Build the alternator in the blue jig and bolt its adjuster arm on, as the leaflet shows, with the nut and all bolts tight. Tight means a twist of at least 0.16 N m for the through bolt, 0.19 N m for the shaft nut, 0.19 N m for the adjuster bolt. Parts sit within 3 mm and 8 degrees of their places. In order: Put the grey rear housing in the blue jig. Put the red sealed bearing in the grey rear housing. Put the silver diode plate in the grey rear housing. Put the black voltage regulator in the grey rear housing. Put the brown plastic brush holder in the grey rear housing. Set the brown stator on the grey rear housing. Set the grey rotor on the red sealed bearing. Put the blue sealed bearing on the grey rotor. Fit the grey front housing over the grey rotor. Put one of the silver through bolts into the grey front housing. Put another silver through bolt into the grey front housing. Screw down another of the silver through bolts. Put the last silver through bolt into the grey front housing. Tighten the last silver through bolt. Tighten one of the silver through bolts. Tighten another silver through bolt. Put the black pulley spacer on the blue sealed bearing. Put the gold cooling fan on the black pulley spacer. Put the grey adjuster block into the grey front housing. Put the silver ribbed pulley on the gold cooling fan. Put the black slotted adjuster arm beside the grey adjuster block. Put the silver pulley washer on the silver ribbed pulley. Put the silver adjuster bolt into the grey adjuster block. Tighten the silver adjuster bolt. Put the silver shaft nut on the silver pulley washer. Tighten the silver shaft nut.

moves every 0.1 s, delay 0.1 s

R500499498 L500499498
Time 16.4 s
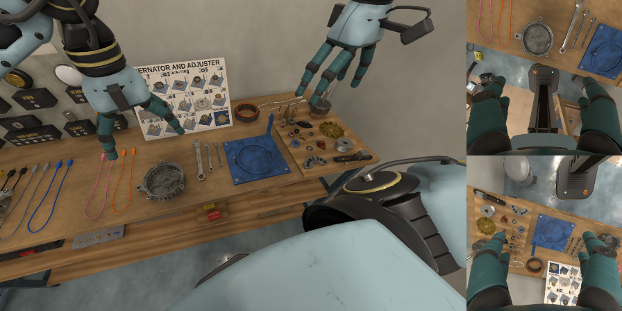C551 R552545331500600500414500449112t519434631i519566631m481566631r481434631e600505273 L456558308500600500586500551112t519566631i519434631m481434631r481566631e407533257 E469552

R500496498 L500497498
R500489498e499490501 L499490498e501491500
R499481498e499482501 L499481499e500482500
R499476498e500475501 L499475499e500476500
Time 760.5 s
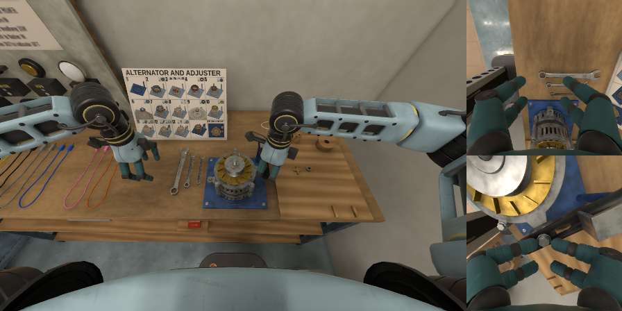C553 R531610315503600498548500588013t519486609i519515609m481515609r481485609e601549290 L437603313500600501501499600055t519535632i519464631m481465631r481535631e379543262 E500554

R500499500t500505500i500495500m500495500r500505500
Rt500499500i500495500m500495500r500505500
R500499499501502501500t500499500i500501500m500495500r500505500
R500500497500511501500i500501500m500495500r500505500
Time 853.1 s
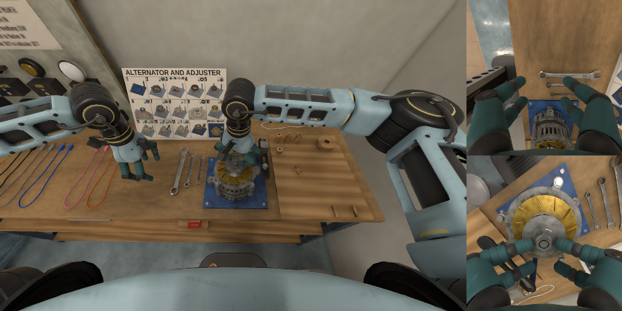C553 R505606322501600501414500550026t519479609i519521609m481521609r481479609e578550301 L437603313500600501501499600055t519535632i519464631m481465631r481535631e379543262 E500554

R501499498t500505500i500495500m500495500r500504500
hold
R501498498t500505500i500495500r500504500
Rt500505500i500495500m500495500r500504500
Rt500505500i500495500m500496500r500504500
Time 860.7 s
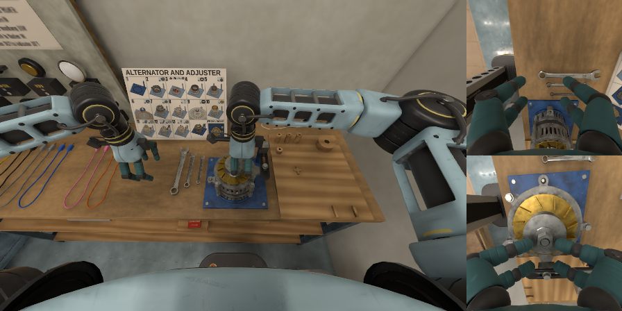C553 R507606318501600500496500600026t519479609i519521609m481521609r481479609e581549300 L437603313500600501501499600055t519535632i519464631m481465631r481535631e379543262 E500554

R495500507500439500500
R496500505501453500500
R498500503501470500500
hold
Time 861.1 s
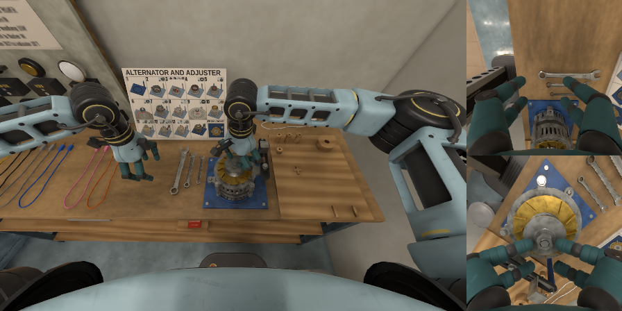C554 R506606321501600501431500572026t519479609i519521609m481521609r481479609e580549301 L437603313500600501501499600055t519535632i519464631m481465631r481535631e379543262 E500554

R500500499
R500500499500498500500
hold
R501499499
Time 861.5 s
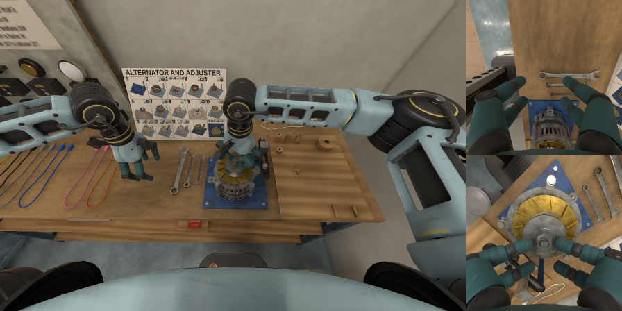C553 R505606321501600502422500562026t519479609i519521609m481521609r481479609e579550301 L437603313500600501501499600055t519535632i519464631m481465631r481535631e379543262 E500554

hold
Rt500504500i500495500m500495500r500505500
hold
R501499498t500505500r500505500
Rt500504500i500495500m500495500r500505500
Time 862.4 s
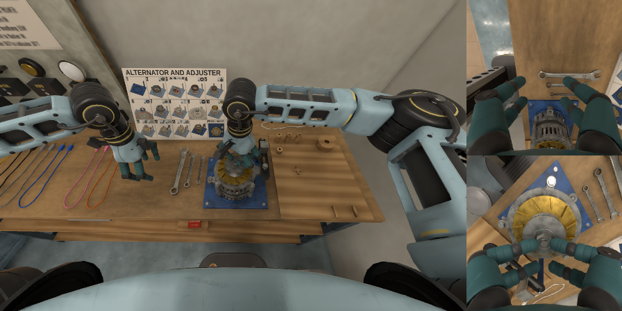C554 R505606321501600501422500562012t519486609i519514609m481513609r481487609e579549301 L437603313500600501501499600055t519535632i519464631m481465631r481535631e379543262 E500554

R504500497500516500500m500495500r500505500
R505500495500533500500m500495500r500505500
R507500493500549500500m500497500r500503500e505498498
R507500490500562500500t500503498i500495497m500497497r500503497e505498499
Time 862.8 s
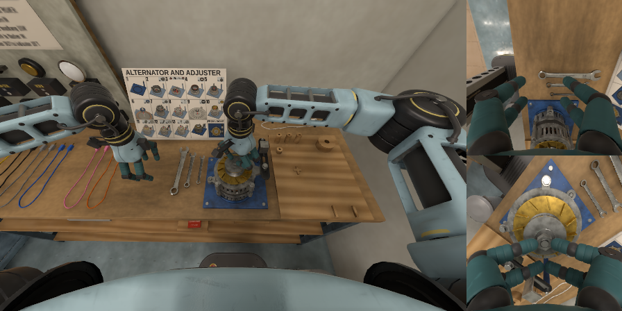C553 R506606321501600501433500574015t519485609i519516609m481507609r481493609e580549301 L437603313500600501501499600055t519535632i519464631m481465631r481535631e379543262 E500554

R506500488500570500500m500498497e504497498
R503501487500573500500i500495498
R500501486500574500500t500502500
R497501487500575500500t500502500i500497499m500497498r500503498
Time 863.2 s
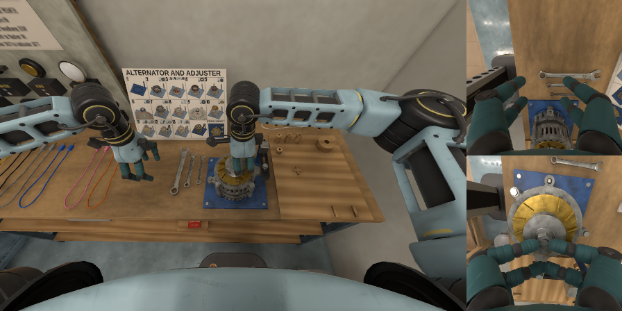C553 R507606318502600500501500600010t519487607i519513607m481506608r481494608e581549300 L437603313500600500501500600055t519535632i519464631m481465631r481535631e379543262 E500554

R494502487500575500500t500502500i500497499
R492502489500575500500t500502499i500496498m500496497r500504497
R490502491500575500500t500503499i500495498m500495497r500505497
R489502493499575501500i500494498
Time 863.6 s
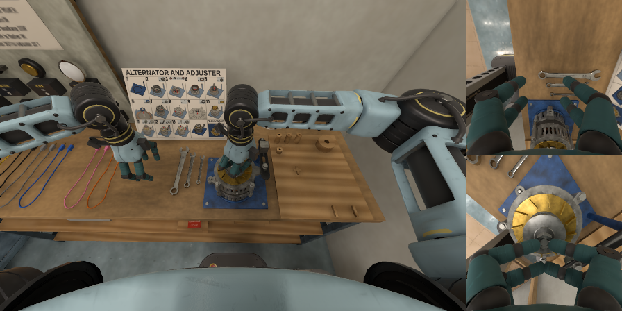C553 R506606314501600499576500565009t519488607i519513607m481506607r481494608e580549300 L437603313500600501501499600055t519535632i519464631m481465631r481535631e379543262 E500554

R488502496499575501500i500493497m500494497r500506496
R488502498499575501500t500504498m500494496
R488502501499575500500t500505498i500492496m500493495r500507495
R489502504499575500500e489499503
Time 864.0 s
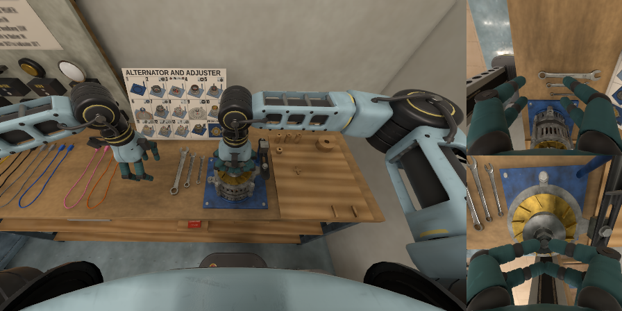C553 R502606313499600499599500485009t519488607i519513607m481506607r481494608e578550301 L437603313500600501501499600055t519535632i519464631m481465631r481535631e379543262 E500554

R490502506500575500500t500506497i500491495m500492494r500508494
R492502508500575500500
R495502509500575500500
R497502510500575501500
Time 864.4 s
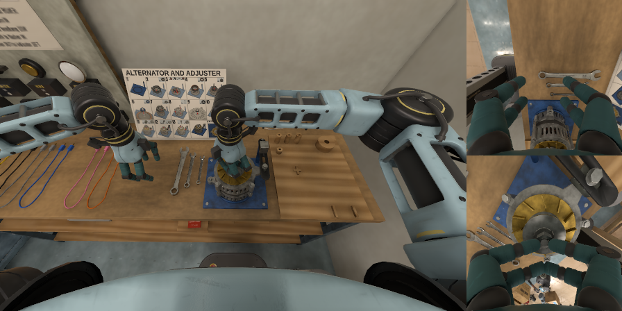C553 R498606315499600499553500415009t519488607i519513607m481505607r481494607e574549302 L437603313500600501501499600055t519535632i519464631m481465631r481535631e379543262 E500554

R500502511500575501500
R503502511500575501500
R505502510500574501500
R507502508500572501500i500490494m500492494r500509494
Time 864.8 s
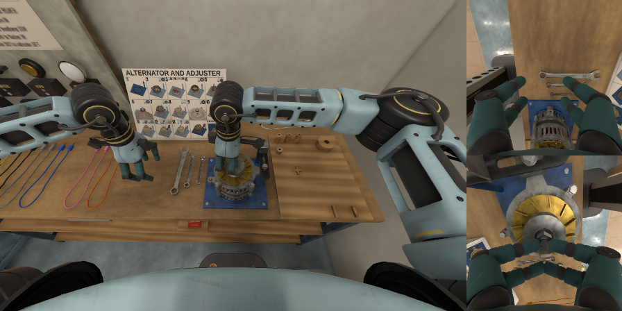C553 R498606319499600501471500404009t519488607i519513608m481505607r481494607e573549302 L437603313500600501501499600055t519535632i519464631m481465631r481535631e379543262 E500554

R509502506500567501500
R508502504500554500500e505498499 Le501499501
R507502501500539500500
R504502500500523500500
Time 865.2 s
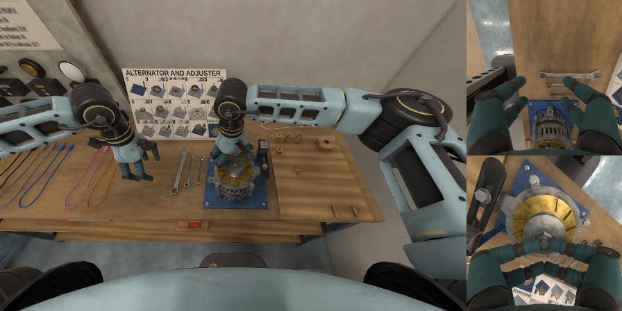C553 R500606322499600501413500450009t519488608i519513608m481505607r481495608e575549302 L437603313500600501501499600055t519535632i519464631m481465631r481535631e379543262 E500554

hold
hold
hold
hold
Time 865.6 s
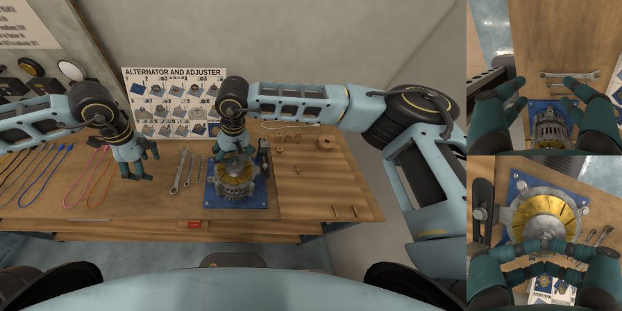C553 R501605322499600501405500469009t519488608i519513608m481505607r481495608e575548302 L437602313500600501501499600055t519535632i519464631m481465631r481535631e379542262 E500554

Rt500505497i500492495m500494495r500507495
Rt500502499i500497498m500498498r500502498
Rt500499500i500501500m500501500r500499500
Rt500497500i500503500m500503500r500497500
Rt500494501i500506501m500505500r500495500
Rt500487502i500513502m500515500r500485500
Rt500486502i500509501m500514501r500485501
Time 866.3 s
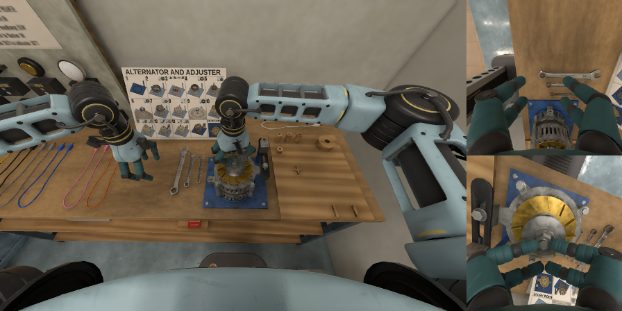C553 R501606322500600501405500469016t519484608i519516608m481509608r481491608e575548302 L437602313500600501501499600055t519535632i519464631m481465631r481535631e379542262 E500554

Rt500492501i500505501
Rt500500501
Rt500502500m500503500
R501499499
R501498499m500501500
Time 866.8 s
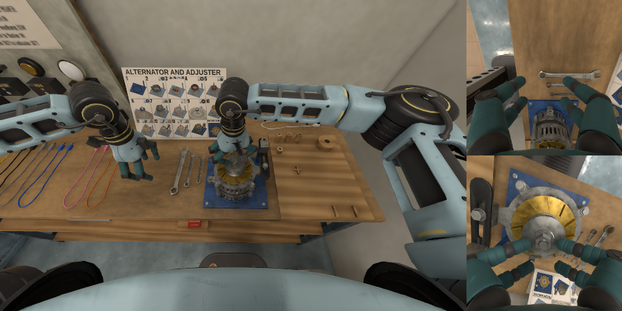C553 R501606322499600502405500469030t519476609i519523609m481522609r481477609e575548302 L437602313500600501501499600055t519535632i519464631m481465631r481535631e379542262 E500554

R501496499
R501495499
R501495499
R502495499502500501500
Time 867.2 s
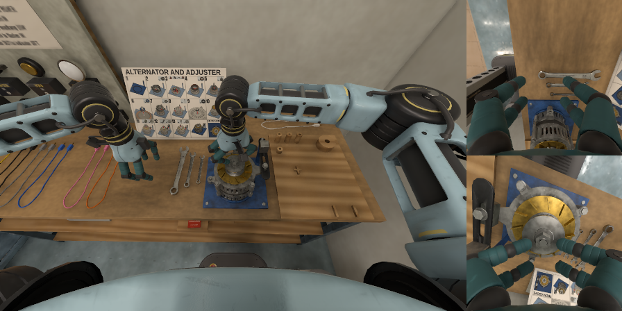C553 R501605322499600502405500469030t519477609i519523609m481523609r481477609e575548302 L437602313500600501501499600055t519535632i519464631m481465631r481535631e379542262 E500554

R502494498504500501500
R502491498506500502500
R501489497508500503500
R501489497508500503500
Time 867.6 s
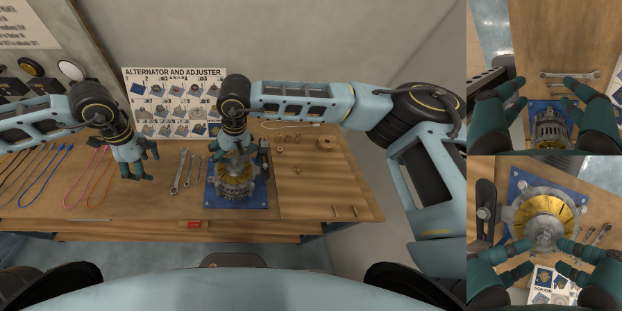C554 R501603322498600506405500469029t519477609i519523609m481523609r481477609e577547301 L437602313500600501501499600055t519535632i519464631m481465631r481535631e379542262 E500554

R501491498507500502500
R501494498
hold
hold
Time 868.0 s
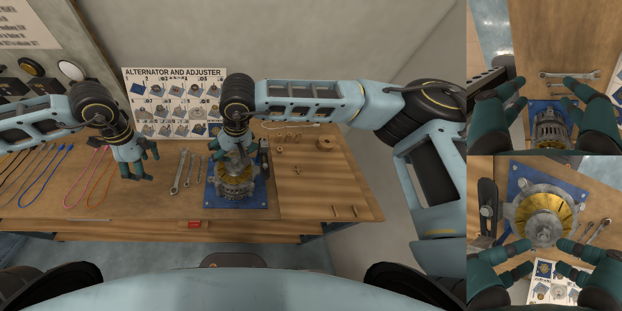C553 R501600322496599513405500469029t519477609i519523609m481523609r481477609e579545301 L437602313500600501501499600055t519535632i519464631m481465631r481535631e379542262 E500554

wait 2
Rt500495507i500505507m500505507r500495507
Rt500482517i500519518m500518518r500482518
Rt500468521i500534521m500534522r500466521
Rt500465515i500534516m500534516r500466516
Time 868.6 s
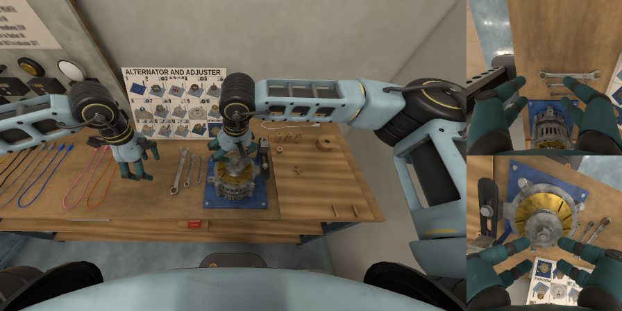C553 R501600322496599513405500469040t519471616i519528616m481528615r481472616e579545301 L437602313500600501501499600055t519535632i519464631m481465631r481535631e379542262 E500554

Ri500528507m500528507r500472507
Rt500487501r500484501
Rt500495500
Rm500503500
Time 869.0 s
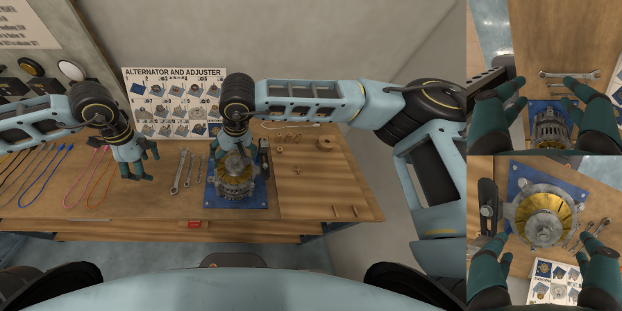C553 R501600322496599513405500469111t519436631i519563631m481563631r481437631e579545301 L437602313500600501501499600055t519535632i519464631m481465631r481535631e379542262 E500554

Rt500505500i500494500m500494500r500506500
Rt500512500i500488500m500488500r500512500
Rr500512500
Rt500510499i500489499m500489499r500511499
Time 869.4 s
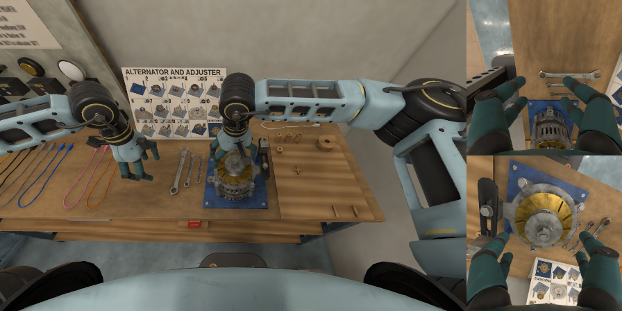C553 R501600322496599513405500469100t519442632i519558632m481558632r481441631e579545301 L437602313500600501501499600055t519535632i519464631m481465631r481535631e379542262 E500554

Rt500510500i500489500m500489500r500511500
Rt500511500i500489500m500489500r500512500
Rt500512500i500488500m500488500r500512500
Rt500511500i500489500m500489500r500512500
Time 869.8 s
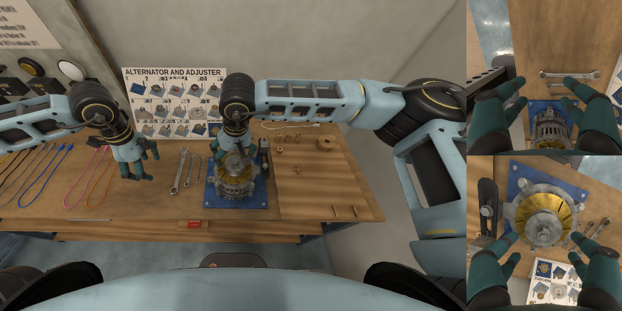C553 R501600322496599513405500469075t519455631i519546631m481546631r481454631e579545301 L437602313500600501501499600055t519535632i519464631m481465631r481535631e379542262 E500554

Rt500511500i500489500m500489500r500512500
Rt500512500i500488500m500488500r500512500
Rt500512500i500488500m500488500r500512500
Rt500512500i500488500m500488500r500512500
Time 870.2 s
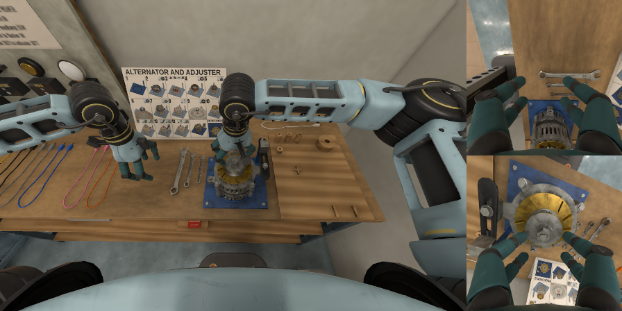C553 R501600322496599513405500469048t519469631i519533631m481533631r481468631e579545301 L437602313500600501501499600055t519535632i519464631m481465631r481535631e379542262 E500554

Rt500506500i500489500m500490500r500505500
Rt500505500i500494500m500494500r500506500
Rt500503499i500497499m500497499r500504499
Rt500509498i500490497m500490497r500512497
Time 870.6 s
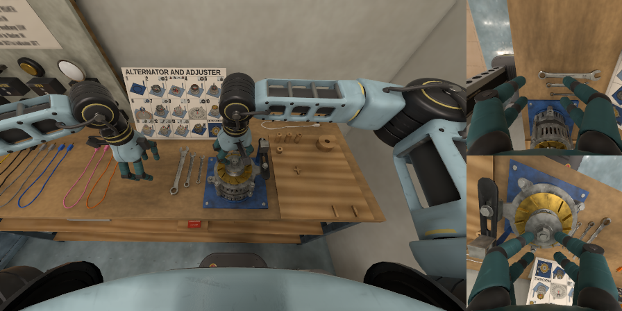C553 R501600322496599513405500469028t519478631i519523631m481523631r481476631e579545301 L437602313500600501501499600055t519535632i519464631m481465631r481535631e379542262 E500554

R501500499500498501500t500501500i500499500m500498500r500502500
R500499499500490501500
R499497498500479500500t500496501i500503501m500503501
R497497497500464500500
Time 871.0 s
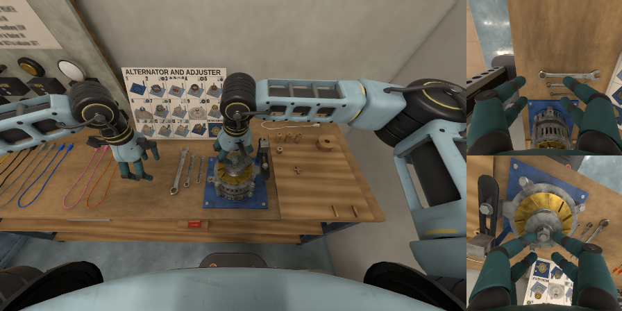C553 R501600322495599513407500463023t519480631i519520631m481520631r481480631e579545301 L437602313500600501501499600055t519535632i519464631m481465631r481535631e379542262 E500554

R495497495500452500500
R495498494500444500500
R495499493501441501500
R497500492501440501500
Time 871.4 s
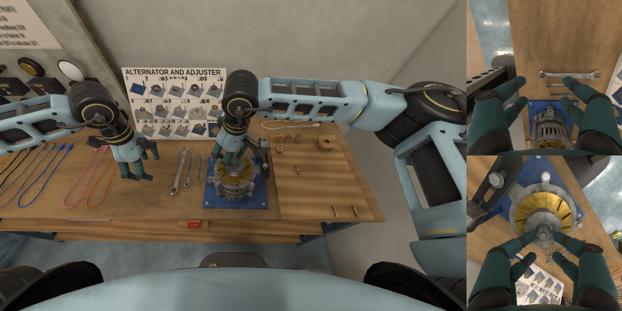C553 R499599320489599508439500421026t519479631i519521631m481521631r481479631e580546300 L437602313500600501501499600055t519535632i519464631m481465631r481535631e379542262 E500554

R498500491501439501500
R500500490500439500500
R501500490500439500500
R503500490500439500500
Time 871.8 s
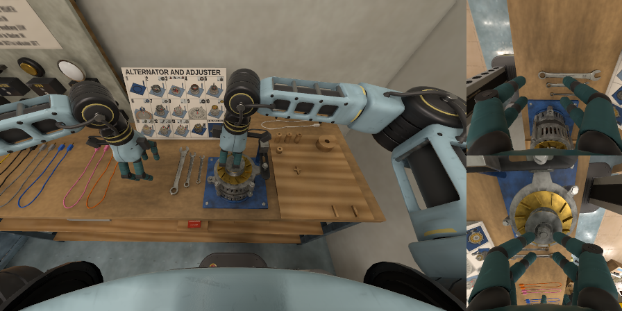C553 R498599317486599499503500400026t519479631i519521631m481521631r481479631e580548300 L437602313500600501501499600055t519535632i519464631m481465631r481535631e379542262 E500554

R504501490500439500500
R506501491501439500500
R507500492500439501500
R508499494500439501500e494499502
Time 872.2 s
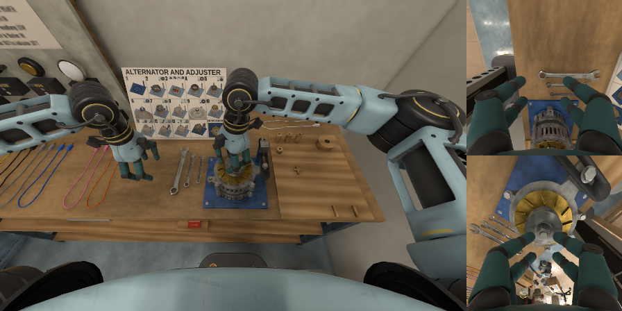C553 R499600314490599491567500426026t519479631i519521631m481521631r481479631e579550301 L437602313500600501501499600055t519535632i519464631m481465631r481535631e379542262 E500554

R508499495500438500500
R509500496501438500500
R510500497501439500500
R510500499500439500500
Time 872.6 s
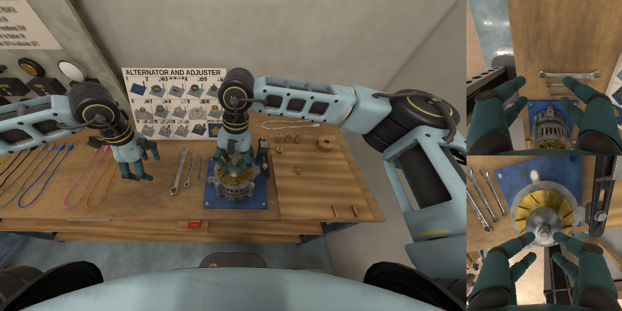C553 R502600313498599486599500486026t519479631i519521631m481521631r481479631e577550301 L437603313500600501501499600055t519535632i519464631m481465631r481535631e379542262 E500554

R510499501500439500500
R509499502500439500500
R509499503500439500500
R507500505500439500500
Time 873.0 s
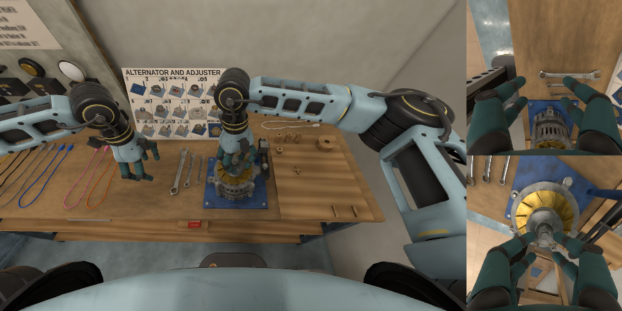C553 R505600314507599488585500553026t519479631i519521631m481521631r481479631e575550302 L437603313500600501501499600055t519535632i519464631m481465631r481535631e379542262 E500554

R507500506501439500500
R505500507500439500500
R504500507500439500500
R502500507500439500500
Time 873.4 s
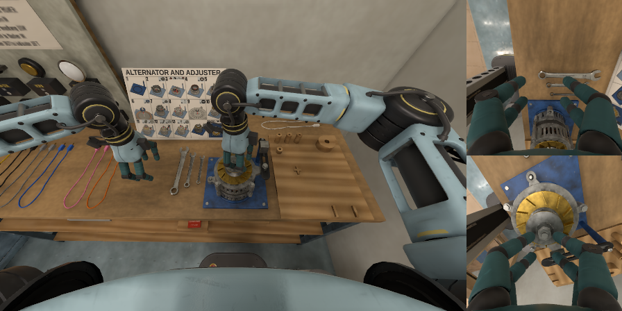C553 R507600316513599496531500595026t519479631i519521631m481521631r481479631e574549302 L437603313500600501501499600055t519535632i519464631m481465631r481535631e379542262 E500554

R501501507500439500500
R499501508501439500500
R497502507501440501500
R497502505500448500500
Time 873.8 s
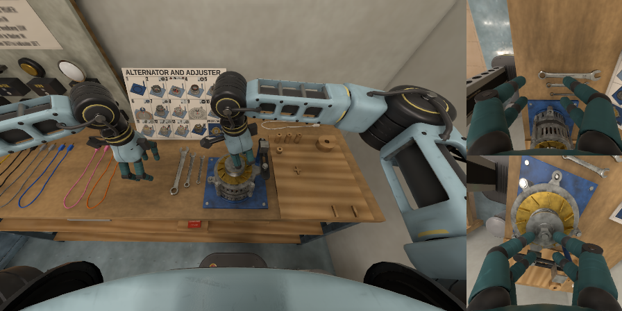C553 R507600319513599505463500593026t519479631i519521631m481521631r481479631e575548302 L437603313500600501501499600055t519535632i519464631m481465631r481535631e379542262 E500554

R497502503500459500500
R499501501500475500500
R500500500
hold
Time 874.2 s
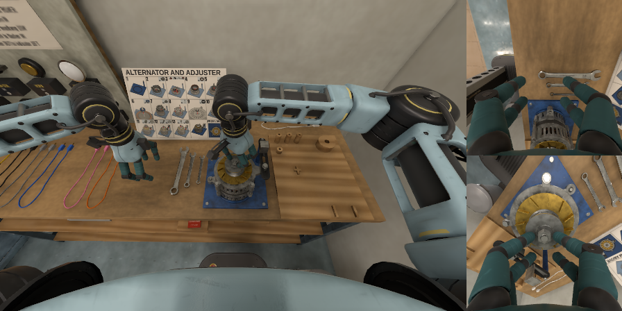C553 R505601321509599510427500568026t519479631i519521631m481521631r481479631e576548302 L437603313500600501501499600055t519535632i519464631m481465631r481535631e379542262 E500554

hold
R501499499500499500500
hold
hold
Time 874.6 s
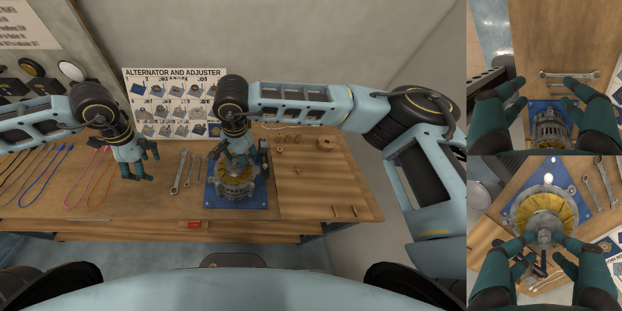C553 R505601321509599510425500566026t519479631i519521631m481521631r481479631e576548302 L437603313500600501501499600055t519535632i519464631m481465631r481535631e379542262 E500554

R501500499
Rt500505500i500495500m500495500r500505500
R501500499501501500500
Rt500505500i500495500r500505500
Rt500505500i500495500m500495500r500505500
Rt500501500i500499500m500495500r500505500
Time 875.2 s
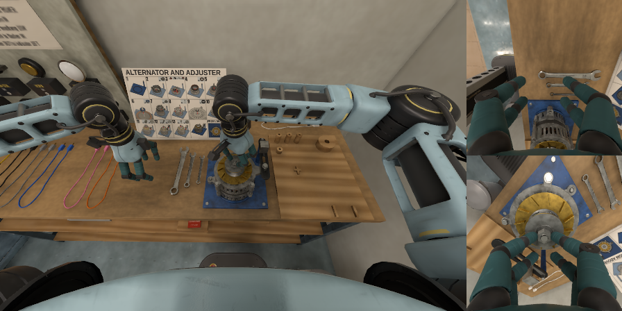C553 R505601321509599511425500567018t519483631i519517631m481517631r481483631e576548302 L437603313500600501501499600055t519535632i519464631m481465631r481535631e379542262 E500554

Rr500505500
R501500499500503500500i500500499m500495500r500505500
R502500498500510500500m500495500r500505500
R503500497500523500500m500495500r500505500
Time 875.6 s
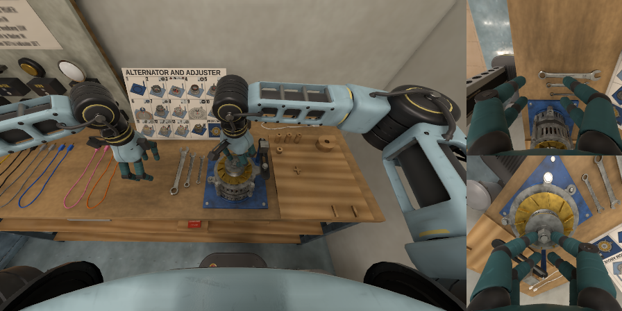C553 R505601321509599511426500567017t519484632i519517631m481512631r481488631e576548302 L437603313500600501501499600055t519535632i519464631m481465631r481535631e379542262 E500554

R505500495500540500500m500495500r500505500
R506500492500555500500m500495500r500505500
R505500490500566500500t500505498i500495499m500496498r500504498
R503500489500571500500t500510496i500486495m500488494r500512493
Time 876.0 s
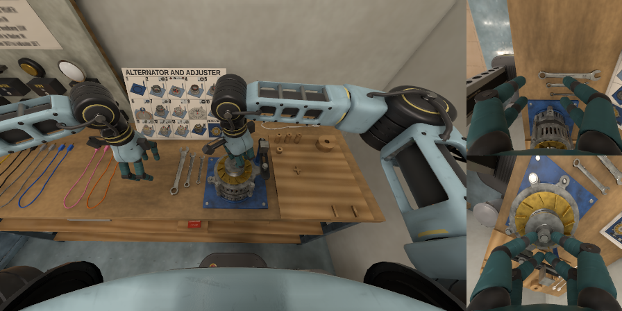C553 R506601320512599506456500590018t519483632i519518631m481507631r481493632e575549302 L437603313500600501501499600055t519535632i519464631m481465631r481535631e379542262 E500554

R501500488500574500500t500515494i500478491m500481489r500519488
R498500488500575500500t500515494i500477490m500480488r500520488e500501501
R496500489500575500500e501501500
R494500490500575500500
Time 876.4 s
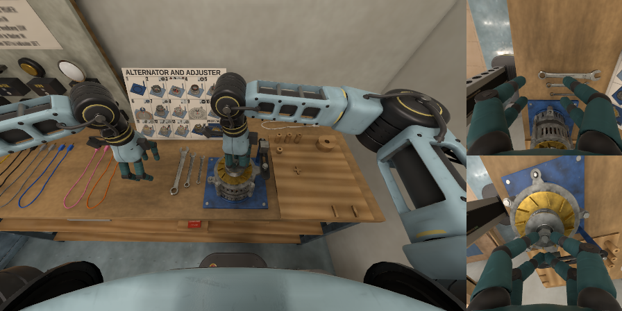C554 R507601316513599495536500593014t519486630i519516631m481506630r481495630e574550302 L437603313500600501501499600055t519535632i519464631m481465631r481535631e379542262 E500554

R493500492500575500500
R492500494500575500500
R491500496500575501500
R490500498500575501500
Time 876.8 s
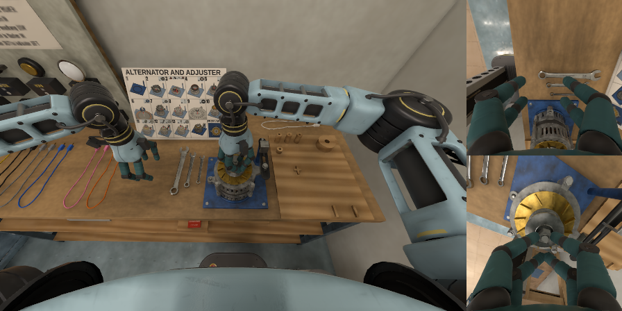C554 R504601313505599487594500534014t519486630i519516631m481505630r481495630e575550302 L437603313500600501501499600055t519535632i519464631m481465631r481535631e379542262 E500554

R490500500500575501500
R491499502500575500500
R492499504500575500500
R493499506500575501500
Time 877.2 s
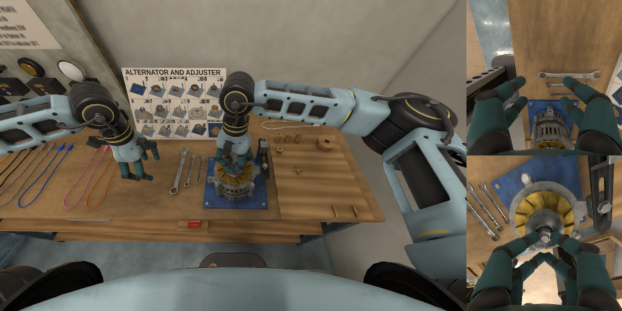C554 R500601314493599489587500451014t519486630i519516631m481505630r481495630e578551301 L437603313500600501501499600055t519535632i519464631m481465631r481535631e379542262 E500554

R495499507500575501500
R497499509500575501500
R499499509500575501500
R501499509500575501500
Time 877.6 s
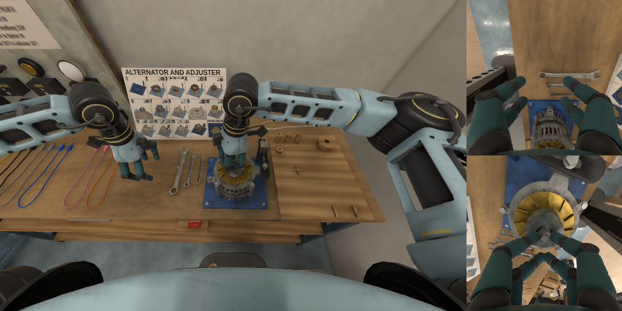C554 R498601317486599499510501401014t519486631i519516631m481505630r481495630e580550300 L437603313500600500501500600055t519535632i519464631m481465631r481535631e379542262 E500554

R504499509500575501500
R506499508500573500500
R507499506500570500500
R507499504500560500500
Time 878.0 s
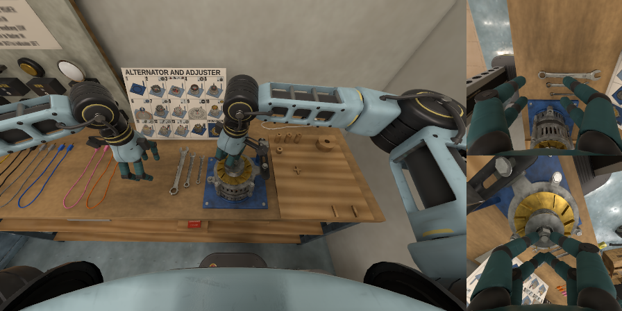C554 R499601320489599509440500420014t519486631i519516631m481505630r481495630e580549300 L437603313500600501501499600055t519535632i519464631m481465631r481535631e379542262 E500554

R506499502500546500500
R504499500500529500500
R502499499500515500500
hold
